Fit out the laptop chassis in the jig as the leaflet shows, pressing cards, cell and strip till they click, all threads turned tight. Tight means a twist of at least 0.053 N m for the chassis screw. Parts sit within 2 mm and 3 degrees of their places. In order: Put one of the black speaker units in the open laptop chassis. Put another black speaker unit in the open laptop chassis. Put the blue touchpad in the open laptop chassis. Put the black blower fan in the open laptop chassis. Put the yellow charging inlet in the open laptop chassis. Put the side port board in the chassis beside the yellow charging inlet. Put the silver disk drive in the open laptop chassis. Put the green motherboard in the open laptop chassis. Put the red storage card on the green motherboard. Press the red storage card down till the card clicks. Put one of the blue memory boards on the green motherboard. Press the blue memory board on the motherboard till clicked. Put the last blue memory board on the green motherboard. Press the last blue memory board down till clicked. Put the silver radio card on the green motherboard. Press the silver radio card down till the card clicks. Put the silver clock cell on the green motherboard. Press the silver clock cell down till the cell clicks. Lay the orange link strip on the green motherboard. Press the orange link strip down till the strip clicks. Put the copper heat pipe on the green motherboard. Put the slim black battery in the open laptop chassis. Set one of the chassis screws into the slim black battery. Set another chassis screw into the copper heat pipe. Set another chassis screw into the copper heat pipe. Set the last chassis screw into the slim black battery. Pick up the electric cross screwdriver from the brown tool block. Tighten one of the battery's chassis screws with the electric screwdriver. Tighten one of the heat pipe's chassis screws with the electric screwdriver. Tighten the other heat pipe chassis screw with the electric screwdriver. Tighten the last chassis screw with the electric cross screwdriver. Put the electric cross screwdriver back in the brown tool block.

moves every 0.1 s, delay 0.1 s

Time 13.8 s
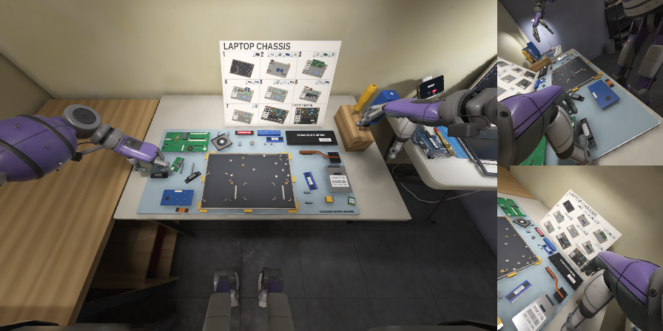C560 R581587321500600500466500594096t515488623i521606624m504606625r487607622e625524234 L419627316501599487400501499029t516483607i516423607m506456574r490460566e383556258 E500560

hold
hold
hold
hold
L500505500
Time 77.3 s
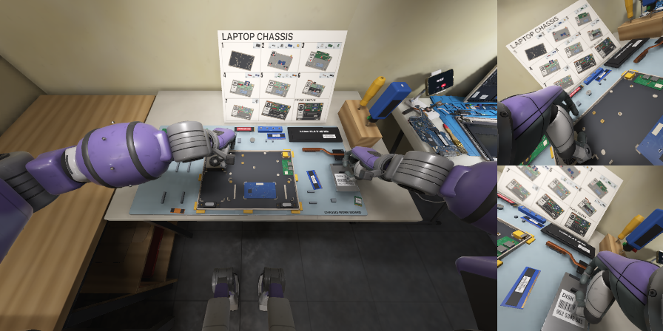C560 R578620314494600501511500599006t517532606i518563608m506543574r490540566e623541236 L481613325506600500471502404022t516479607i517428608m506457574r490460566e401562277 E500560

L456494504500510502500
L454495504500509503500
L453495504500508503500
L453495504500508502500
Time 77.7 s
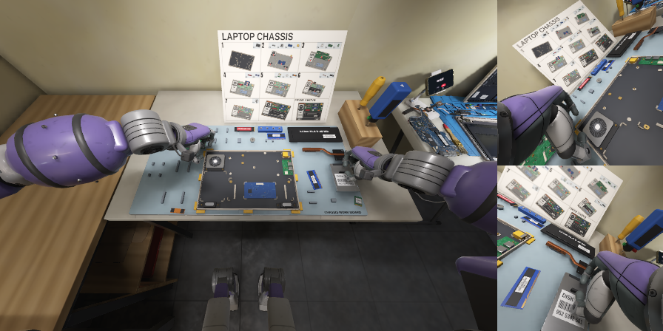C560 R578620314494600501511500599006t517532606i518563608m506543574r490540566e623541236 L462610327503600499458501409022t516479607i517428608m506457574r490460566e388552267 E500560

L452494504500507501500
L452494503500505501500
L458495503501503501500
L469496503
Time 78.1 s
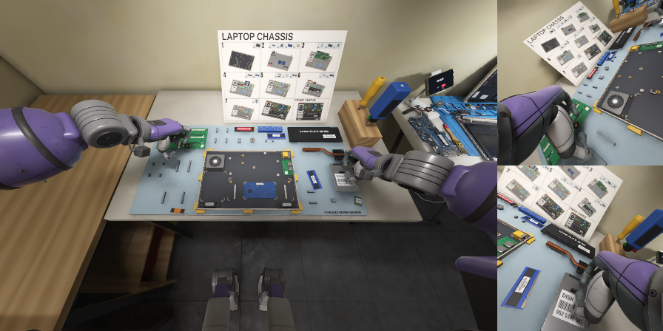C560 R578620314494600501511500599006t517532606i518563608m506543574r490540566e623541236 L443608329501600500450500414022t516479607i517428608m506457574r490460566e380543257 E500560

L483498502
hold
hold
R500505499499499499500 L500500500
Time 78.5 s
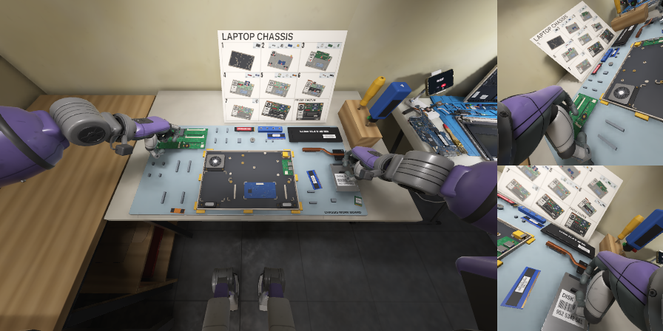C560 R578620314494600501511500599006t517532606i518563608m506543574r490540566e623541236 L437607329501600500449501414022t516479607i517428608m506457574r490460566e377540253 E500560

R499509499
R499510499e499504503
R500508500 Le500496502
hold
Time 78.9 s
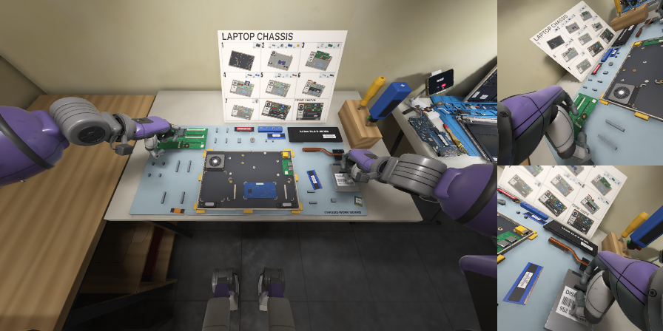C560 R577623314495600500510500600006t517532606i518563608m506543574r490540566e623543237 L436607329500600500449501414022t516479607i517428608m506457574r490460566e377540253 E500560

L500500500
R500501499t500499500
hold
Rt500503500i500498500
Rt500505500i500495500
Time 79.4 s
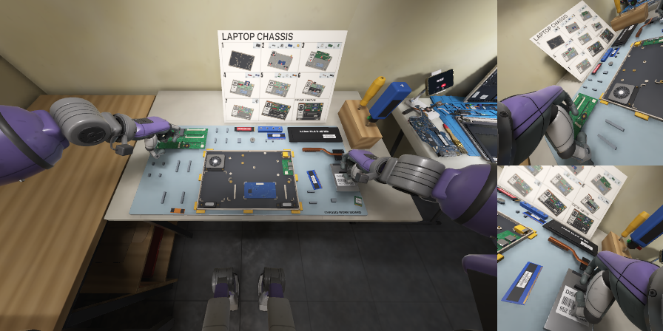C560 R578623314494600500510500600007t517531606i518563607m506543574r490540566e623543237 L436607329500600500449501414022t516479607i517428608m506457574r490460566e377539253 E500560

hold
Ri500496500
Ri500496501
Rt500501500i500496501
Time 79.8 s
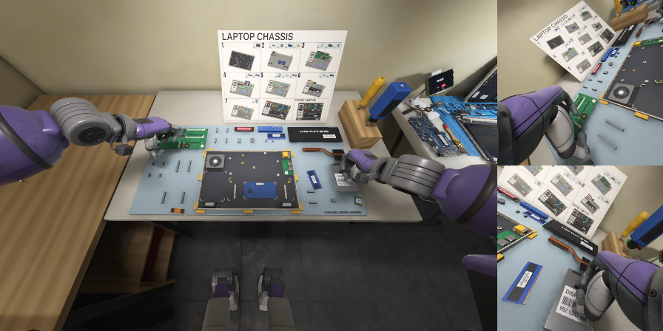C560 R578623314494600500510500600000t518536606i518558607m506543574r490540566e623543237 L436607329500600500449501414022t516479607i517428608m506457574r490460566e377539253 E500560

Rt500501500i500496501
Rt500503500i501495500
Ri500499500
Rt500501500
Rt501504497i501495497m500500499r500500499
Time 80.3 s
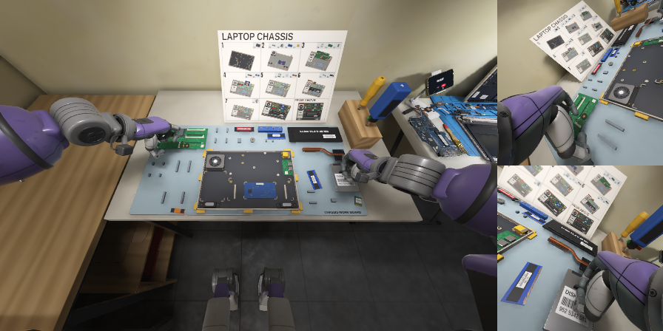C560 R578623314494600500510500600000t517538607i519555608m506543574r490540566e623543237 L436607329500600500449501414022t516479607i517428608m506457574r490460566e377539253 E500560

Rt501510494i502489494m500500497r500500497
Rt502514491i503485490
Rm500500497r500500497
Rm500500497r500500497
Rm500500497
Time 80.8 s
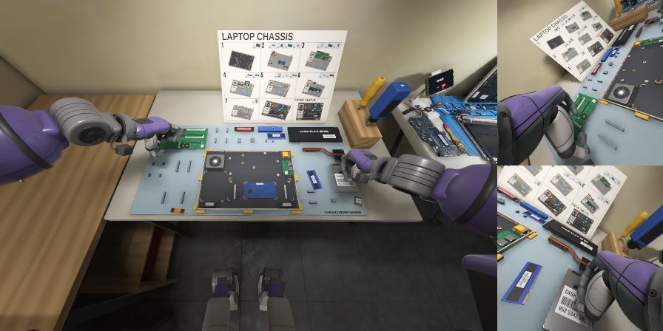C560 R578623314494600500510500600000t518539606i520554608m506544571r490540563e623543237 L436607329500600500449501414022t516479607i517428608m506457574r490460566e377539253 E500560

Rm500500497r500500497
R500500500m500500497r500501497
R500492500
R497484500m500500497r500501497
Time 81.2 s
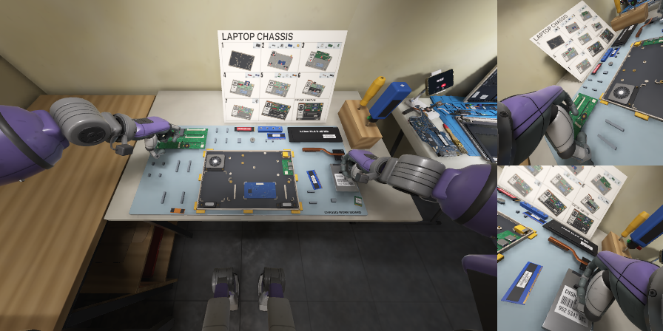C560 R578623314494600500510500600000t518539606i519554608m506544567r490541559e623543237 L436607329500600500449501414022t516479607i517428608m506457574r490460566e377539253 E500560

R485479500
R469480498
R454486497501500500500m500501498r500501499
R446494497
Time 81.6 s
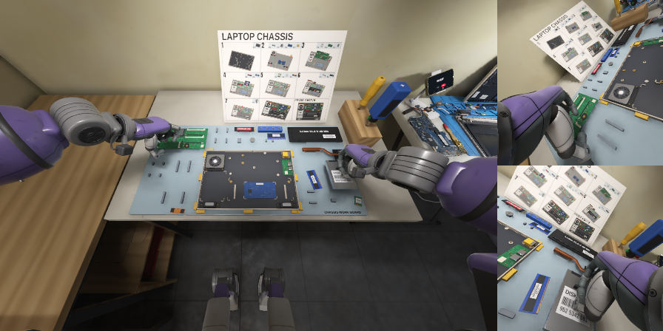C560 R569615313495600501510500600000t517539606i519554608m506544564r490541557e622543238 L436607329500600500449501414022t516479607i517428608m506457574r490460566e377539253 E500560

R442499497501500500500
R443500497501499500500e470549525
R442501496501499500500e465547527
R442501496502499500500e460544527
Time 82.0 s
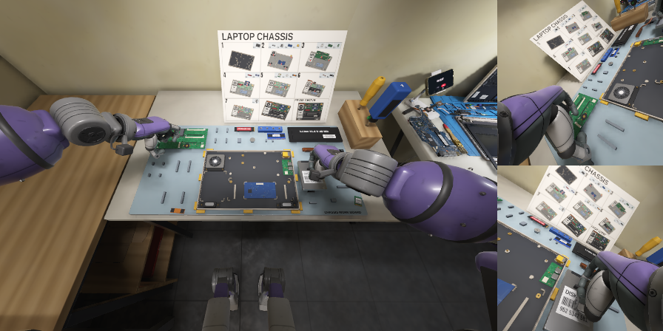C560 R545615312494600502509498600000t517539606i519554608m506545563r490542556e613562247 L436607329500600500449501414022t516479607i517428608m506457574r490460566e377539253 E500560

R442501496e455542526
R443500497502499500500e452536524
R443501496e449532522
R442501496502499501500e447527520
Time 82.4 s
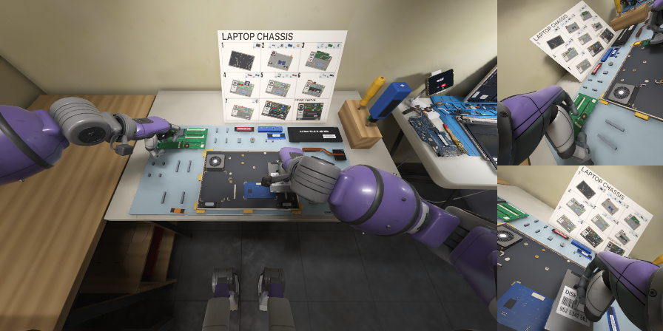C560 R521615311494600505508496600000t517539606i519554608m506545563r490542556e595579258 L436607329500600500449500414022t516479607i517428608m506457574r490460566e377539253 E500560

R442501496e445523518
R442500496e444517516
R443500496501500500500e444513514
R442501496502499500500e444509511
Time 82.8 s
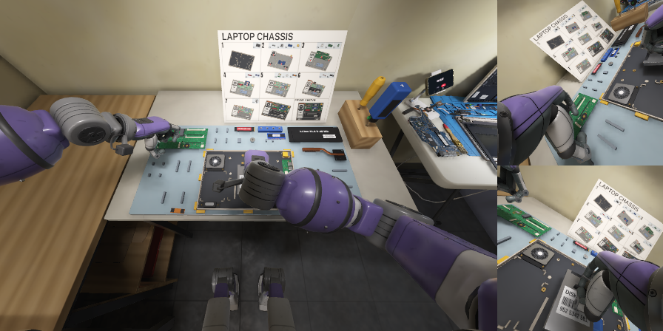C560 R497615309494600506508494600000t517539606i519553608m506545563r490542556e572589266 L437607329500600500449501414022t516479607i517428608m506457574r490460566e377539253 E500560

R446504497e449506507
R450507497e454503504
R465512498e469502500
R481515498e485502497
